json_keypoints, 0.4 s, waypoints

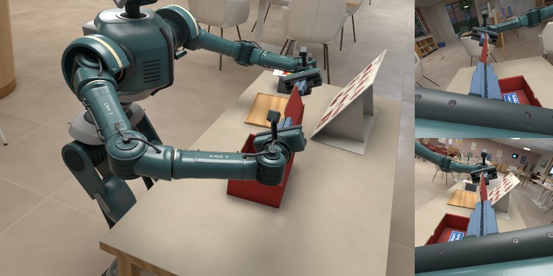R 550 -100 267, -10 99 1, 89 8 45, 2. L 531 106 266, 10 -99 0, -89 -9 -44, 2. Base. Camera 709 -992 746, -33 79 -52, 90 42 7
{"right": {"points": [562.3, -219.7, 265.6, 540.6, -101.2, 261.8, 560.1, -99.4, 271.7]}, "left": {"points": [518.5, 225.7, 266.3, 521.3, 105.3, 261.6, 540.9, 107.4, 271.3]}, "base": [0.0, 0.0, 0.000]}

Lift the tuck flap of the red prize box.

{"right": {"points": [538.6, -222.9, 229.6, 523.9, -103.7, 221.2, 527.2, -103.6, 240.9]}, "left": {"points": [492.4, 223.0, 231.2, 503.5, 103.5, 221.1, 507.1, 103.9, 240.8]}, "base": [-0.1, 0.0, 0.000]}
